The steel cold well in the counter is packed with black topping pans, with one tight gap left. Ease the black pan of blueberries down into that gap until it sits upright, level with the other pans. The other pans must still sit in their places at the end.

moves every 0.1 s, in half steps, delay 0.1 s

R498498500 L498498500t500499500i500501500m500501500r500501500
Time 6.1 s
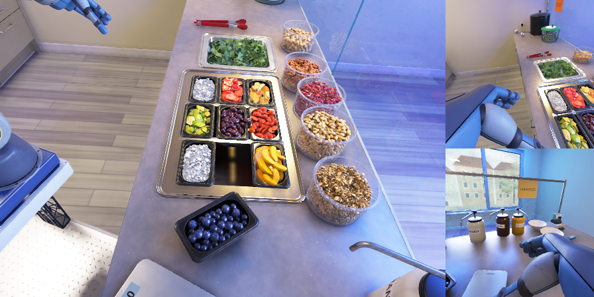C548 R439575258558567546568491427081t513490603i518589604m503590605r489590602e335514300 L435569409564576504525484405081t513510603i518411604m503411605r489410602e348520330

L504500499502504500500t500489501i500512501m500512500r500512500
L513502495503508497500i500514501r500512500
L526504489507516496500t500486500i500513500m500512500r500512500
L539506484513524495500t500488500i500511500m500512500r500512500
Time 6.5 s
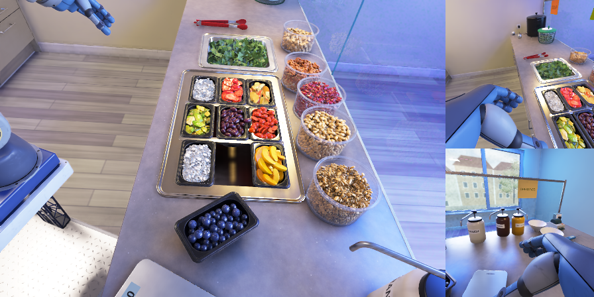C548 R439575258558567546568491427081t513490603i518589604m503590605r489590602e335514300 L438569408565576503521485403066t513501604i518423605m503421605r489421602e348519330

L547508480515528494500t500487500i500512500m500512500r500512500
L549510475515530492500t500493500i500505500m500511500r500511500
L549510475516530492500t500495500i500505500m500505500r500505500
L548512476516532492500t500501500i500501500m500500499r500503500
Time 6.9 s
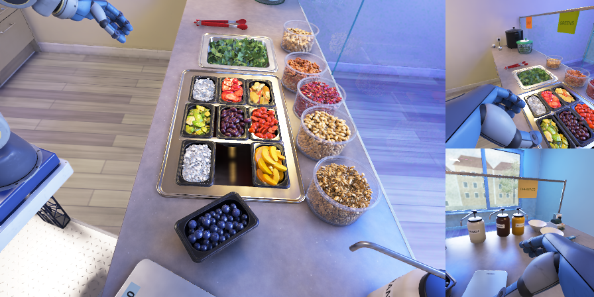C548 R439575258558567546568491427081t513490603i518589604m503590605r489590602e335514300 L449572402569572496499496400041t513488604i518434605m503435605r490434602e349518333

L545512474516532492500t501488499i500508499m500502499
L545514474516530492500t500498500i500501500m500501500
L545514474517532494500t501486498i500508499m500505500
L543516475515532494500t499503500i500497500m500500501
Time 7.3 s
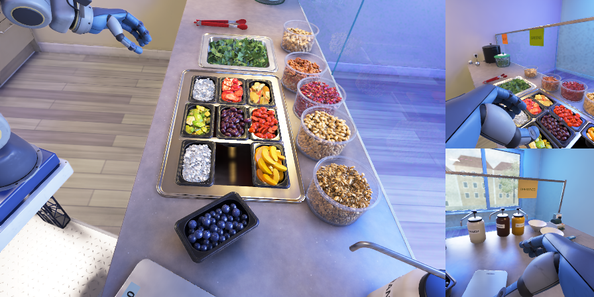C548 R439575258558567546568491427081t513490603i518589604m503590605r489590602e335514300 L460575396571570489475510404032t513482604i518439605m503436605r490436602e354517336

L541516473516532492500
L538516472516532492500
L536518470515530492500
L536520470515530492500
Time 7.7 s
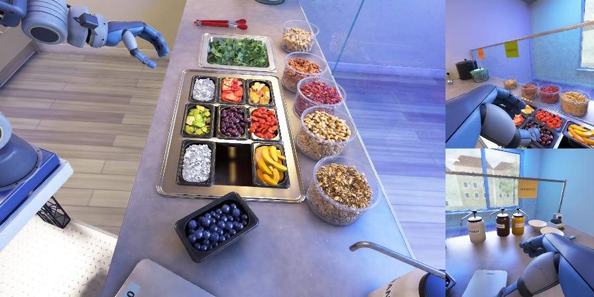C548 R439575258558567546568491427081t513490603i518589604m503590605r489590602e335514300 L469578390571568480453523415035t512484604i518436605m503436606r490436602e361515341

L536522470516532492500
L533522469516532492500
L532522469516532492500
L531522467517532494500
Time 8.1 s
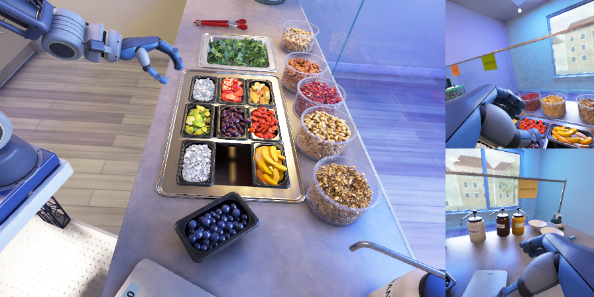C548 R439575258558567546568491427081t513490603i518589604m503590605r489590602e335514300 L477583383569567472437536432036t512485604i518436605m503436606r490436602e370513350

L529524468517530494500
L527526467515530492500
L527526467515532492500
L525526467516532492500
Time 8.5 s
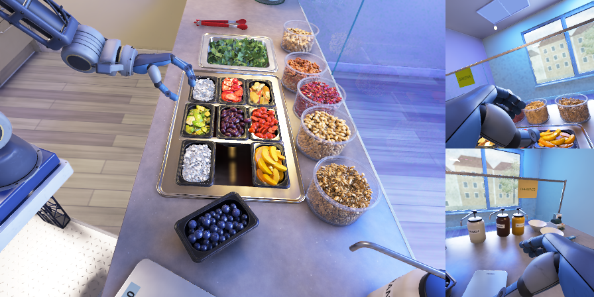C548 R439575258558567546568491427081t513490603i518589604m503590605r489590602e335514300 L484589375565567464425547453036t512485604i518436605m503436606r490436602e379513361

L522528466516532492500e544516559
L522530464517532494500e542518560
L520530464517530494500
L519532462515532492500
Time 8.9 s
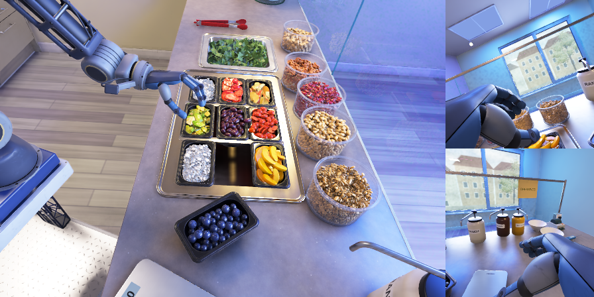C548 R439575258558567546568491427081t513490603i518589604m503590605r489590602e335514300 L489596367559569458420556479036t512485604i518436605m503436606r490436602e389517374

L517534463515532492500
L516534463517530494500
L515534459517532494500
L513534460516532492500
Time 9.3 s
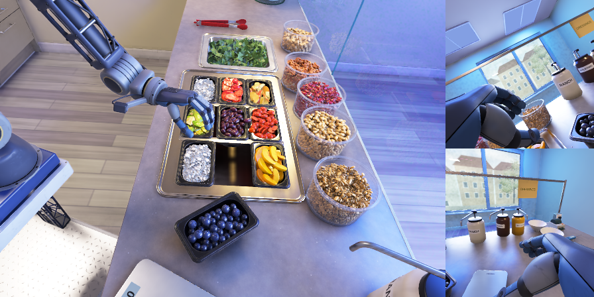C548 R439575258558567546568491427081t513490603i518589604m503590605r489590602e335514300 L493604358552572454421561506036t512485604i518436605m503436606r490436602e399522384

L511536460516530492500
L509538461515530494500
L506540459515532494500
L506540457516532492500
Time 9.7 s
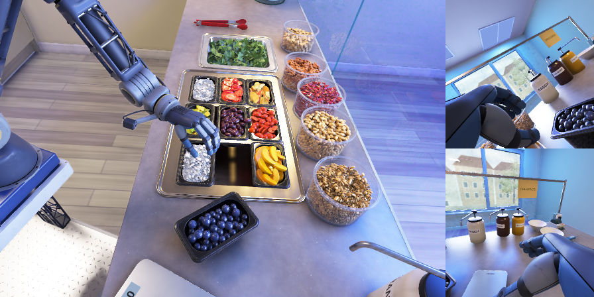C548 R439575258558567546568491427081t513490603i518589604m503590605r489590602e335514300 L496613349544575451429563532036t512485604i518436605m503436606r490436602e409529390

L504542458516530492500
L502544458517530494500
L500544459515530494500
L497542462515528494500
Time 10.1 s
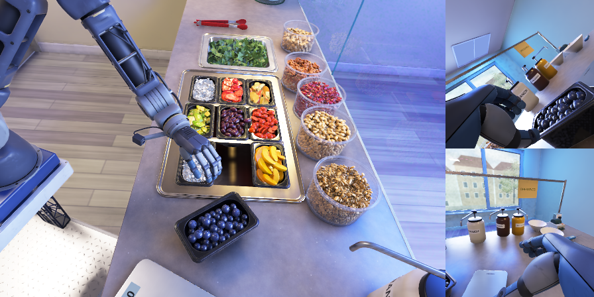C548 R439575258558567546568491427081t513490603i518589604m503590605r489590602e335514300 L497623339537579451443561555036t512485604i518436605m503436606r490436602e419537392

L495534470511522495500
L495524481507516496500
L495514489506508499500
L497504497502502500500
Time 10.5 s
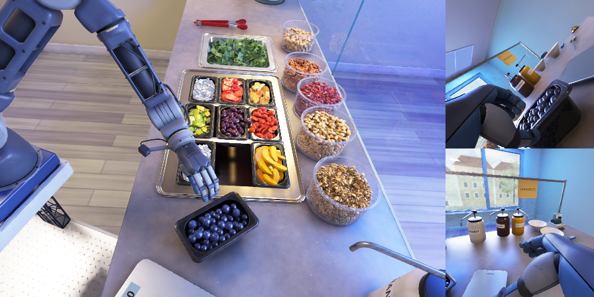C548 R439575258558567546568491427081t513490603i518589604m503590605r489590602e335514300 L496630333532582452454558568036t512485604i518436605m503436606r490436602e426542392

hold
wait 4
L498496500
hold
L496496501
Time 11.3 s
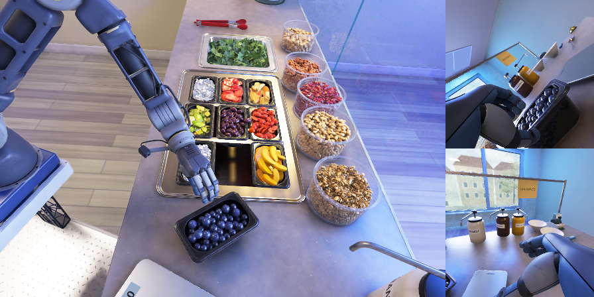C548 R439575258558567546568491427081t513490603i518589604m503590605r489590602e335514300 L496631333532582452455557568036t512485604i518436605m503436606r490436602e426542392

hold
hold
L504512491t500495500i500504500m500506499r500505500
L510528481500502500500
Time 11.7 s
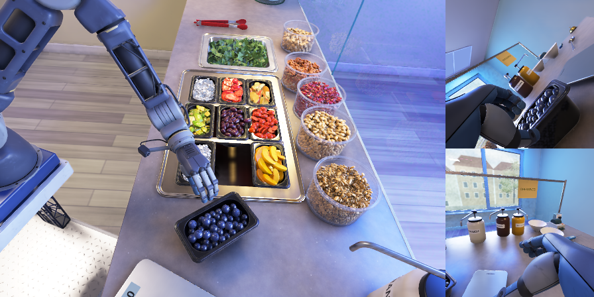C548 R439575258558567546568491427081t513490603i518589604m503590605r489590602e335514300 L496630333532582452455557568036t512485604i518436605m503436606r490436602e426542392

L513532478i500504500r500505500
L512530481t500496500i500504500m500504500r500505500
L507522486i500504500m500504500r500505500
L504514491t500497500i500504500m500504500r500505500
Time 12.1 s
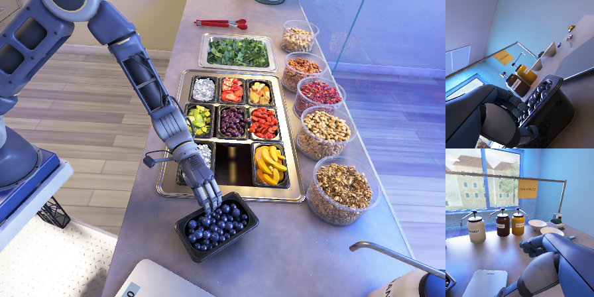C548 R439575258558567546568491427081t513490603i518589604m503590605r489590602e335514300 L499637329531582452455557568026t512480604i518441605m503442605r490442602e432548392

L501506496t500497500i500504500m500504500r500505500
Lt500497500i500504500m500504500r500505500
L498498500t500497500i500504500m500504500r500505500
Lt500496500i500504500m500504500r500506500
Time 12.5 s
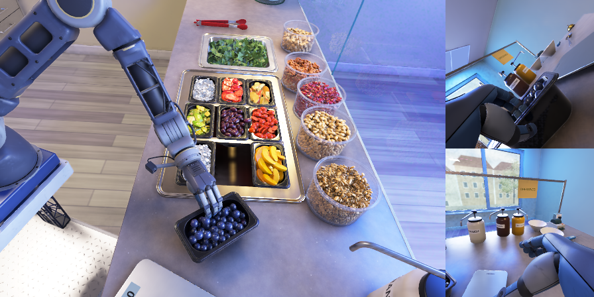C548 R439575258558567546568491427081t513490603i518589604m503590605r489590602e335514300 L499639328531582452455557568017t513476604i518446605m503447605r490448602e434550391

Lt500496500i500504500m500504500r500506500
Lt500496500i500504500m500504500r500506500
Lt500496500i500505500m500504500r500501499
Lt500496500i500505500m500504500r500500499
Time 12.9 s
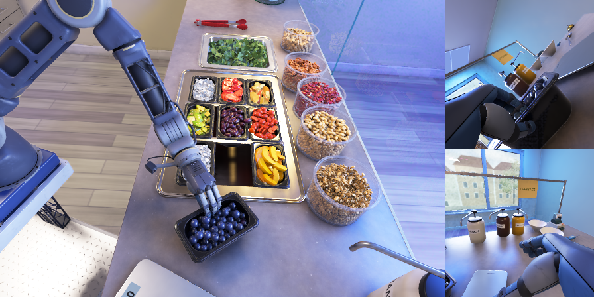C548 R439575258558567546568491427081t513490603i518589604m503590605r489590602e335514300 L499639328531582452455557568009t513472604i518450605m503452605r489454603e434550391

Lt500496500i500505500m500505500
Lt500499500i500506500m500505500
Lt500501500i500506499m500500499
Lt500492498m500503498r500501499
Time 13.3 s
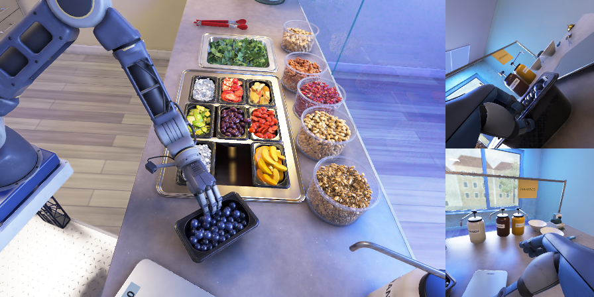C548 R439575258558567546568491427081t513490603i518589604m503590605r489590602e335514300 L499639328531582452455557568002t513469605i518454606m503455606r489453602e434550391

Lt502480493i499512495m500506497r501503499
Lt504470486i498517491m501510496r501504499
Lt504470484i498518490m501510495
Lt504470484r500504498
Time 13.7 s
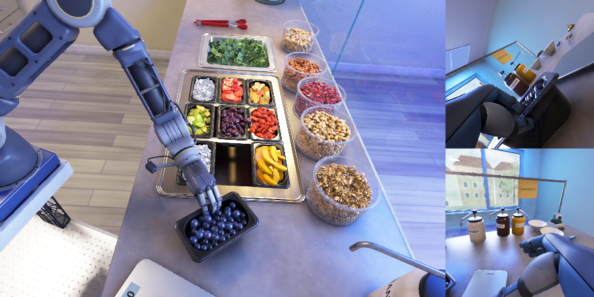C548 R439575258558567546568491427081t513490603i518589604m503590605r489590602e335514300 L499639328531582452455557569000t513467604i518456606m503456605r490454602e434550391

hold
hold
L498492500
L498482500
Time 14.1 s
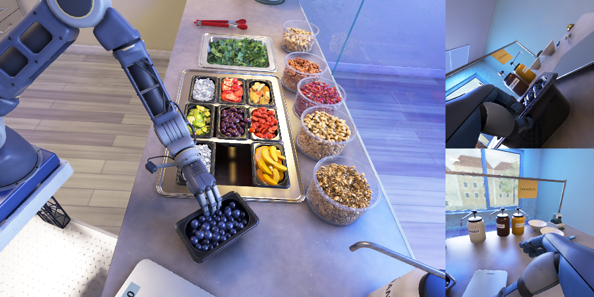C548 R439575258558567546568491427081t513490603i518589604m503590605r489590602e335514300 L499639328531582452455557569000t513466604i517456605m503456605r489454602e434550391

L500466506500496500500
L500454516500492500500
L502452532500486498500
L504456549498478499500
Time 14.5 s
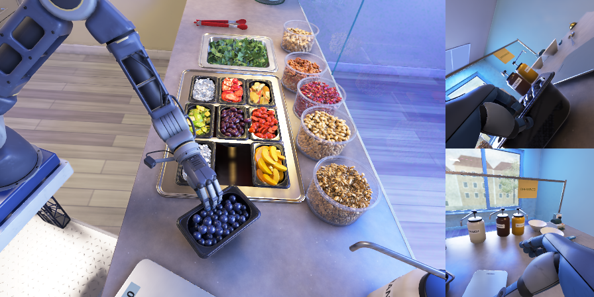C548 R439575258558567546568491427081t513490603i518589604m503590605r489590602e335514301 L500634330532583454453556568000t513466604i517455605m503456605r489455601e430545390

L506468556500470500500
L504480559500466500500
L504488557500466500500
L505490554500466500500
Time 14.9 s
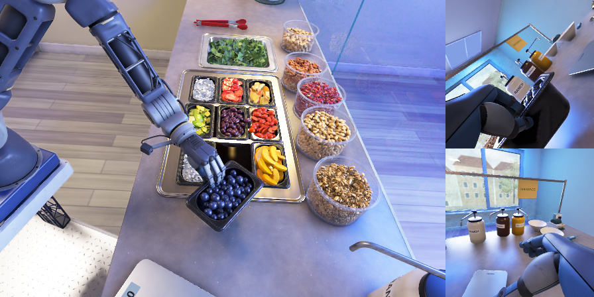C548 R439575258558567546568491427081t513490603i518589604m503590605r489590602e335514300 L501627341541583462439556556000t513466604i517455605m503456605r489455601e423538390

L505494554500464500500
L505496552502464500500
L505498552502466500500
L507498552500466498500
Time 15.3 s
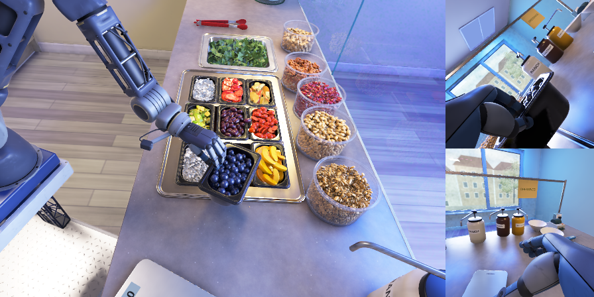C548 R439575258558567546568491427081t513490603i518589604m503590605r489590602e335514300 L503627354549583475426555539000t513466604i517455605m503456605r489455601e419534388

L507500554500466498500
L505500554502466500500
L505504552502468500500
L506504548502474500500
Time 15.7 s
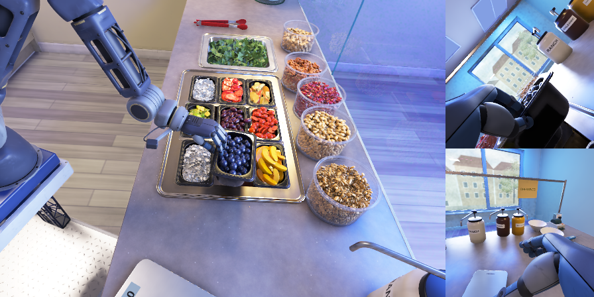C548 R439575258558567546568491427081t513490603i518589604m503590605r489590602e335514300 L505628364553584486419555521000t514466604i517455605m503457605r489455601e419533385

L504508540500480500500
L503508530500486498500
L500504516501492498500
L498498507
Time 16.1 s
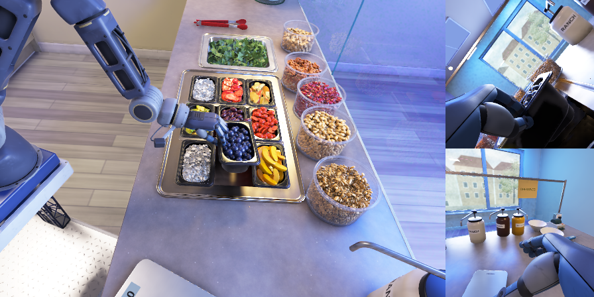C548 R439575258558567546568491427081t513490603i518589604m503590605r489590602e335514300 L507630375554584497416554505000t514466604i517455605m503457605r489456601e421534384

hold
L498496500
hold
L498496499
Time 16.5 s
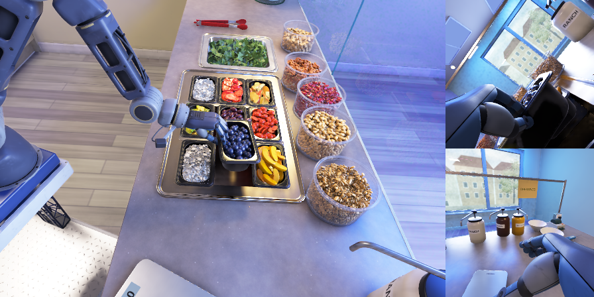C548 R439575258558567546568491427081t513490603i518589604m503590605r489590602e335514300 L507631376554584499416554505000t514466604i517455605m503457605r489456601e421535384

hold
L498496499
L498496499
hold
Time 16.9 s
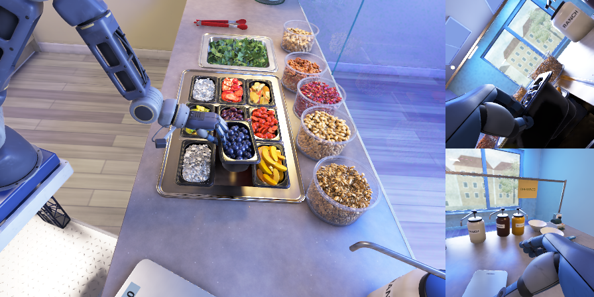C548 R439575258558567546568491427081t513490603i518589604m503590605r489590602e335514300 L507631376554584499416554505000t514466604i517455605m503457605r489456601e421535384

hold
hold
hold
hold
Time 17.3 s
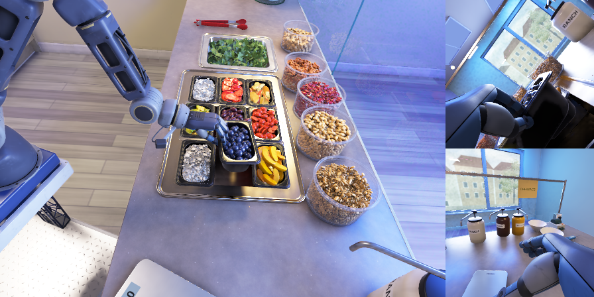C548 R439575258558567546568491427081t513490603i518589604m503590605r489590602e335514300 L507631376554584499416554505000t514466604i517455605m503457605r489456601e421535384

hold
hold
hold
hold
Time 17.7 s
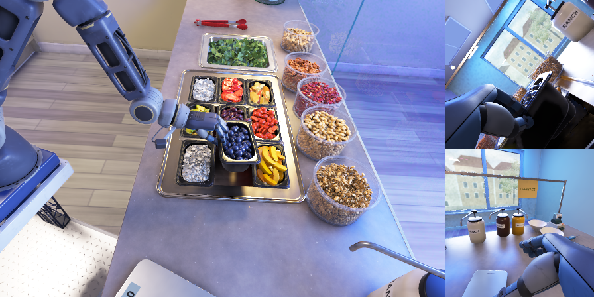C548 R439575258558567546568491427081t513490603i518589604m503590605r489590602e335514300 L507631376554584499416554505000t514466604i517455605m503457605r489456601e421535384

hold
hold
hold
hold
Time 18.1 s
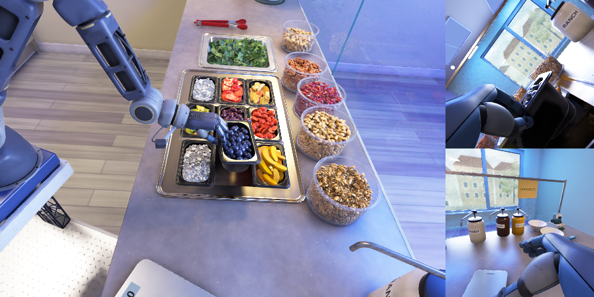C548 R439575258558567546568491427081t513490603i518589604m503590605r489590602e335514300 L507631376554584499416554505000t514466604i517455605m503457605r489456601e421535384

hold
hold
hold
hold
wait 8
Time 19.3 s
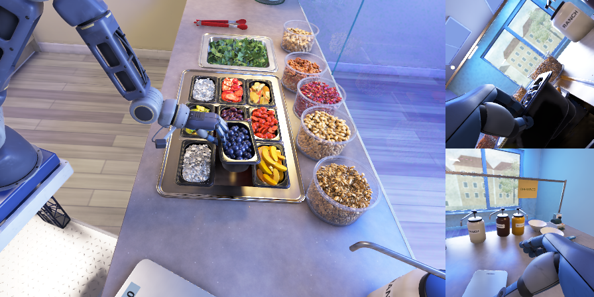C548 R439575258558567546568491427081t513490603i518589604m503590605r489590602e335514300 L507631376554584499416554505000t514466604i517455605m503457605r489456601e421535384

hold
hold
hold
hold
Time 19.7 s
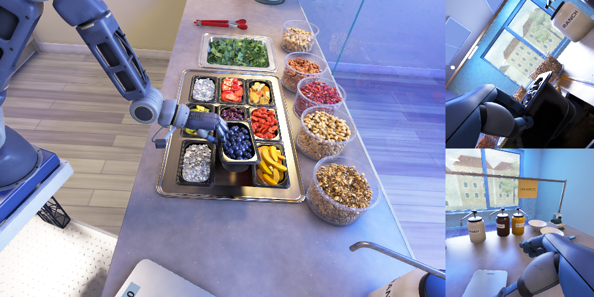C548 R439575258558567546568491427081t513490603i518589604m503590605r489590602e335514300 L507631376554584499416554505000t514466604i517455605m503457605r489456601e421535384

hold
hold
hold
hold
hold
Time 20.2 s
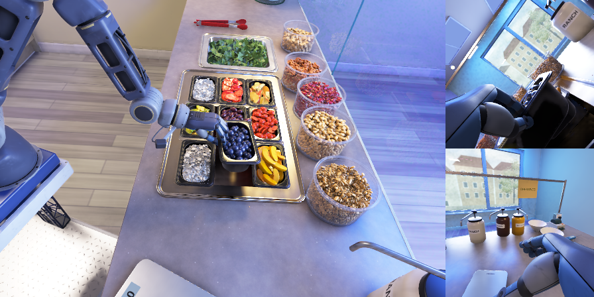C548 R439575258558567546568491427081t513490603i518589604m503590605r489590602e335514300 L507631376554584499416554505000t514466604i517455605m503457605r489456601e421535384

hold
hold
hold
hold
